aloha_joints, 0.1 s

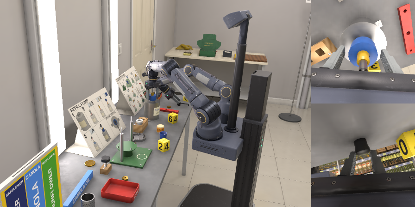R joints 8 71 -7 44 -37 107 -11, 503 -369 817, -68 -33 -65, 26 -94 20, 30. L joints -21 57 18 58 -32 79 -156, 558 -37 940, 0 0 -100, -31 -95 0, 75. Torso joints 465. Base. Camera -444 1761 1667, 45 -82 -35, -87 -49 3
[-0.360, 1.002, 0.312, 1.015, -0.566, 1.384, -2.724, 0.68, 0.134, 1.234, -0.121, 0.765, -0.652, 1.868, -0.192, 0.27, 0.465, 0.000, 0.000, 0.000]

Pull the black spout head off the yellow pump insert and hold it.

[-0.360, 1.002, 0.312, 1.015, -0.566, 1.384, -2.724, 0.68, 0.139, 1.199, -0.109, 0.809, -0.641, 1.822, -0.180, 0.42, 0.465, 0.000, 0.000, 0.000]
